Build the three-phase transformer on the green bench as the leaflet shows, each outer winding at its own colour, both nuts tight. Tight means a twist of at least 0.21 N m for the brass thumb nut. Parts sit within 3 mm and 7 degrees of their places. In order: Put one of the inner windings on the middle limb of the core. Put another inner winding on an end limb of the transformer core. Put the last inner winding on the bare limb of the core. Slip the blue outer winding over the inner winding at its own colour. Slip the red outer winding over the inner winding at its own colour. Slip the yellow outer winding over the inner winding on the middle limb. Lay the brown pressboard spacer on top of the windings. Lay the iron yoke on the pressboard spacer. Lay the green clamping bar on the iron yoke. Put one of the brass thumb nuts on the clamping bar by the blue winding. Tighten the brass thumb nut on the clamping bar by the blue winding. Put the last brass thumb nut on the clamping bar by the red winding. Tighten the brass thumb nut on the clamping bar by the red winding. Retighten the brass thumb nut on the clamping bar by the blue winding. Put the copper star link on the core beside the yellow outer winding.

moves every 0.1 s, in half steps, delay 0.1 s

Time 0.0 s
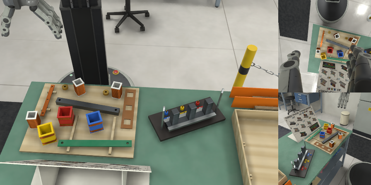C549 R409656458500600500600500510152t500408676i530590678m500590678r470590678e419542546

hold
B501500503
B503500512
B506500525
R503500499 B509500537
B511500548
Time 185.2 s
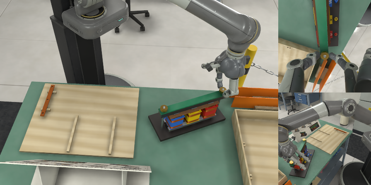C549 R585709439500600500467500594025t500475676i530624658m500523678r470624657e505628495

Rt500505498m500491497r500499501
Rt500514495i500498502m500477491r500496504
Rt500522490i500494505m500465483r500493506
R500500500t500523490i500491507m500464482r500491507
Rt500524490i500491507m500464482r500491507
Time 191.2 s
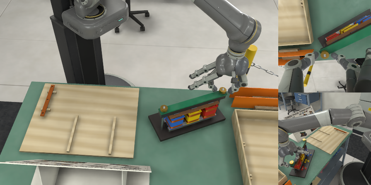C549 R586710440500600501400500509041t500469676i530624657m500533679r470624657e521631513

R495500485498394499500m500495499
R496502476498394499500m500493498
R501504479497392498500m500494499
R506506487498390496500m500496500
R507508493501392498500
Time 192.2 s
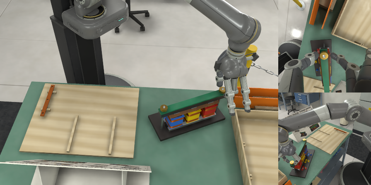C549 R585710439500600500535500406037t500469675i530624657m500529678r470624657e513627505

R497498501500402500500
R500500500500402500500
R500502500500402500500
R498500499500400500500
R498498499500402500500
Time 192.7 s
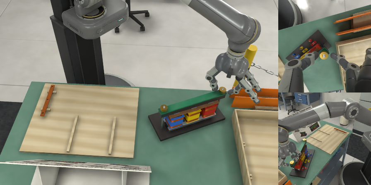C549 R585710440500600501599500484039t500467676i530624657m500529678r470624657e510627501

R497498493497402501500t500501500
R497500482496398500500
R497502475497396498500t500504500
R500506477498396499500t500503500
R504508486498396499500t500502500
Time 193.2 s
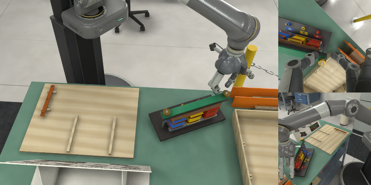C549 R584709440500600500577500563037t500469675i530624657m500529678r470624657e508626500

R506506490499396497500t500504500m500495500
R504504493501398498500t500505501m500492500
R504506493500400500500t500502500i500498502m500489497r500498502
R507508493500406500500t500509498i500493506m500476491r500493506
R516508501501418498500t500517494i500493506m500466484r500493506
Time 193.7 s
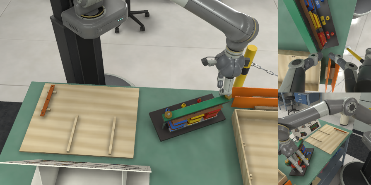C549 R583709438500600499494501600014t500482673i530624658m500520676r470624658e505627496

R520508505501450498500t500515494i500492506m500471486r500492506
R512506500t500508498i500492506m500479491r500492506
Rt500503500i500492506m500482494r500492506
R500508486t500485507i500510492m500507505r500510492
R498508485
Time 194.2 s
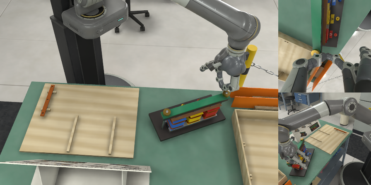C549 R586709441501600500464500593000t500495669i530612667m500512674r470612667e504627496

R498510485499506502500t500481507
R498508485499534502500t500477509
R496508483502566501500t500474510
R495510481500588500500t500471510
R494512480499598502500t500468510
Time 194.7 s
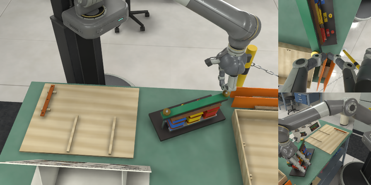C549 R586708441501600500505500600000t500494670i530625657m500517678r470625657e506627497

R493512481501602503500t500466510
R494514480501602503500t500465509
R495514481500602500500t500468507
R497510486499600502500
R493510481499600502500t500474505
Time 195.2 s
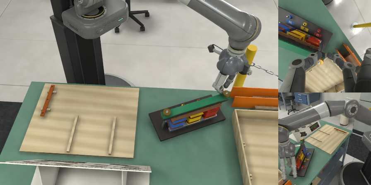C549 R585709441500600501585500553023t500471678i530625657m500517678r470625657e508627500

R497506482497600501500t500484503
R498502480496598500500t500489502
R498500477494598499500t500498501
R497502493497600501500t500506499
R497500501499602502500t500511497m500493498
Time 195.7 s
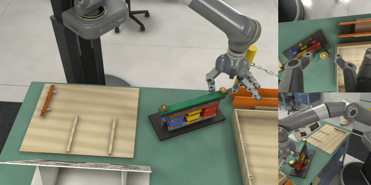C549 R585710438500600501596500470040t500458680i530625657m500522679r470625657e510627501

R500500500500604500500t500524492i500497503m500479491r500497503
R498500499498604499500t500531488i500493506m500466484r500493506
R497498501499604502500t500528489i500491507m500465482r500493506
R496496502500606500500t500519493i500492506m500469486r500492506
R497498501500606500500t500519493i500492506m500468485r500492506
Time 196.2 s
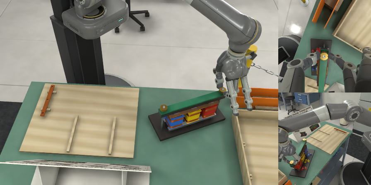C549 R585710438500600500519500402019t500476675i530616664m500518678r470617663e514628506

R498496503500606500500i500492505m500468484r500492506
R498498503500606500500i500492505r500492505
R500498504500606500500i500492505r500492505
R494498506503602499500t500518493i500492505m500467484r500493504
R489498510504592500500i500492505m500469485r500492504
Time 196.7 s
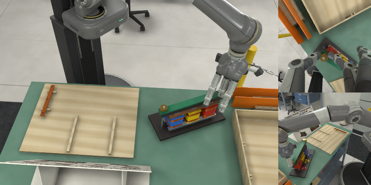C549 R587710437501600498430499428016t500478675i530604672m500518678r470605671e517629509

R489498514504568500500t500515494i500493503m500471486
R493496519504534500500t500513495i500496502m500479490r500494503
R496496518t500509497i500497501m500487495r500494503
Rt500506498i500496501m500491496
Rt500505499m500493498
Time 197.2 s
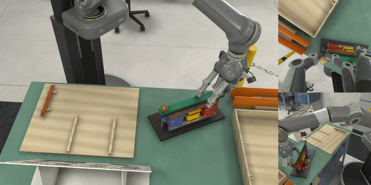C549 R585710437501600499412500452007t500480674i530597675m500510676r470597676e518629510

R498498518502504501500t500503499i500500501m500496498r500500499
R498498518502506501500t500501500i500503499m500499500r500502499
Rt500499499i500503499m500501499
R498498515503500499500t500498499m500502499
R499498513503498499500t500497499m500502499
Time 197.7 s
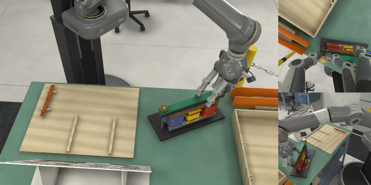C549 R585710437500600499411500454014t500477675i530597675m500514677r470597675e518629510

Rt500492500i500508496m500510500r500508496
R498500511502490501500t500488501i500517490m500514501r500516490
R497498508502470501500t500488501i500518489m500515501r500518489
R497498505500452500500t500495501i500516489m500509501r500516489
R497500505500442500500t500501501i500512491m500502501r500512491
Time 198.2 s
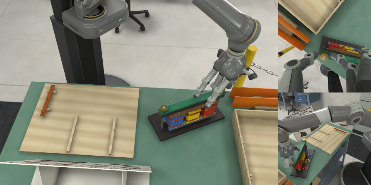C549 R585710439500600500424500435043t500465675i530616664m500531677r470616664e517628511

R499500506500442500500t500509500i500509493m500491500r500509493
R499500506500446500500t500512500m500489500r500506495
R498500503500462500500t500512500m500489500
R497500501500484500500t500506499i500500499m500492498r500499501
Rt500512495i500497502m500481492r500497503
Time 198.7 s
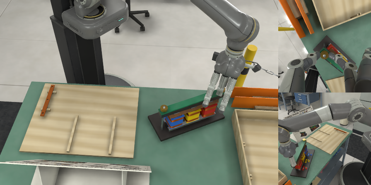C549 R584710440500600500456500410023t500475676i530623659m500522678r470623659e515626510

R500500500t500520491i500494505m500468484r500494505
Rt500522490i500494505m500467483r500491507
Rt500523490i500495504m500466483r500492506
Ri500495503r500492506
Ri500496503r500492505
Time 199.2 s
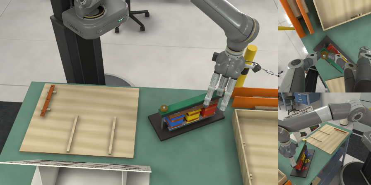C549 R584710440500600500456500410020t500477675i530613667m500520677r470614666e516626510

Ri500497502r500492505
R502494501i500495503r500493504
Ri500498501r500493504
Ri500498501r500493504
Ri500497502
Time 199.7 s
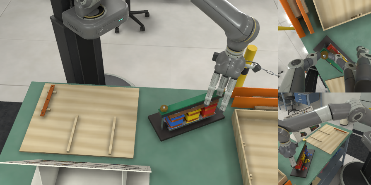C549 R584710440500600500456500410020t500477675i530607671m500520677r470601673e516626510

hold
R501494503501502498500
R501494503501522498500
R501494503500544500500t500522491i500500499r500498500
R501496503500554500500
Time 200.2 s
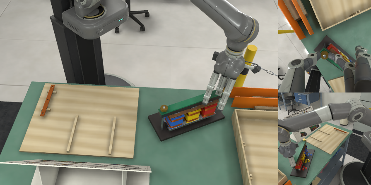C549 R584710441500600500445500416020t500477675i530603673m500520677r470599675e516626510

R502496501500550500500i500499500m500465483r500498501
R502494501500532500500i500495502r500497501
hold
Ri500494503
R500496500
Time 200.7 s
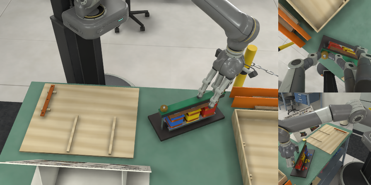C549 R584710441500600500423499436020t500478675i530598675m500520677r470594676e517627512

R500496500501504498500
R500494500501518498500
R500494500500532500500
R502496501500540500500
R502496501500538500500
R500494500500524500500
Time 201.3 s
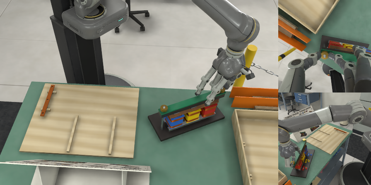C549 R584710441500600500410500456020t500478675i530596676m500520677r470594676e518627513

hold
hold
R500496500501518498500
R500496500501536498500
R500496500500542500500
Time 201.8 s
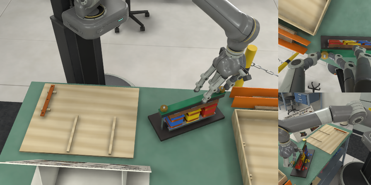C549 R584710441500600500404500471020t500477675i530596676m500520677r470594676e519628513

R500496500500538500500
R500496500498524499500
hold
R500496500500502500500
hold
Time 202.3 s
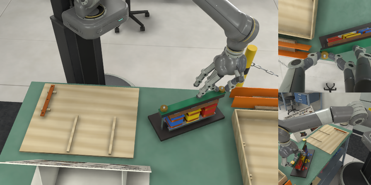C549 R584710441500600500400500493020t500477675i530596676m500520677r470594676e520628514

hold
R500496500500518500500
R500496500500536500500
R500496500500542500500
R500496500500540500500
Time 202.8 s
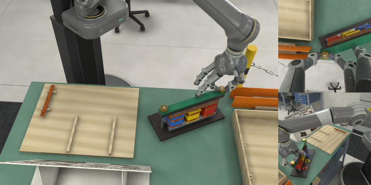C549 R584710441500600500400500509020t500477675i530596676m500521677r470594676e520629515

R500496500500526500500
hold
hold
R500496500499518497500
R500496500499536497500
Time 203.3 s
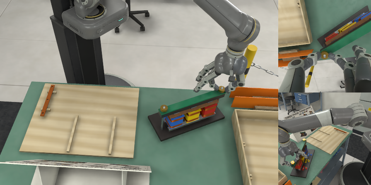C549 R584710441499600500403499524020t500477675i530596676m500521677r470594676e521629515

R500496500500544500500
R500496500500540500500
R500496500500526500500
hold
hold
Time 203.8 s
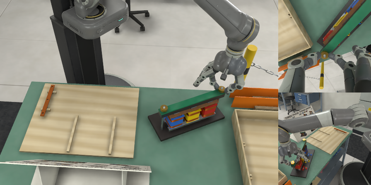C549 R584710441500600500415500552021t500477675i530596676m500521677r470594676e522630516

R498496499500520500500
R500496500500538500500
R500496500500544500500
R498496496498540499500
R494496494498524499500
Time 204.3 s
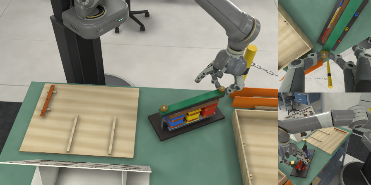C549 R585710441500600501430499572019t500477675i530596676m500519677r470594676e523631518

Ri500499500m500467484
hold
Rt500521491m500469485
Rt500516494m500476490
Rt500505498m500491497
Rt500499500m500501500
Rt500498500m500502500
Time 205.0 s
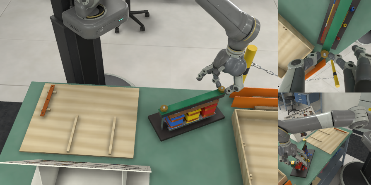C549 R585710441500600500435500576021t500476676i530595676m500520678r470594676e523631518

R494496494t500497500m500503500
Rt500497500m500503500
R500498500t500491500i500514493m500509500r500514493
R501490503i500517491m500510500r500520489
R497478501t500497500i500517490m500504500
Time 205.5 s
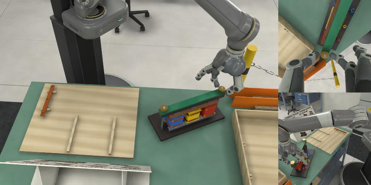C549 R585708441500600500436500577038t500468676i530605671m500530678r470605671e523630518

R481470493500496500500t500498500i500516489m500502500r500515489
R463472484500486500500i500514490r500512491
R452478479500454500500
R451486481502422501500i500504496r500506496
R455490482500408500500i500503497
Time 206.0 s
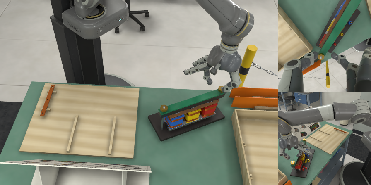C549 R575702437500600500414500550042t500467676i530622660m500532678r470623658e517623516

R458492481500406500500
R460492485500406500500i500503497
R463494484500406500500i500505496
R465496485500406500500
R465496485500406500500i500503497r500500499
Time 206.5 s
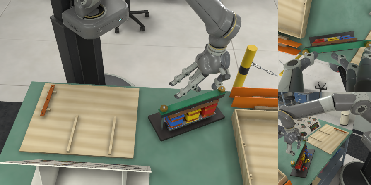C549 R565700432501600500404501471042t500466676i530623659m500532678r470624657e510616513

R466496486500406500500
R468496487500408500500r500501499
R468498487499408502500
R466496486500406500500
R466496486500406500500
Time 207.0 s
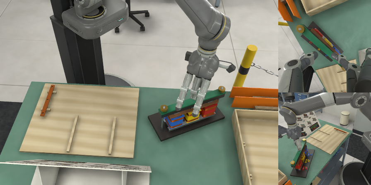C549 R555699428500600500473500404042t500466676i530625657m500532678r470625656e499610507

R466496486500406500500
R468498487500406500500
R466500486500406500500
R465498485500408500500
R465498485500408500500
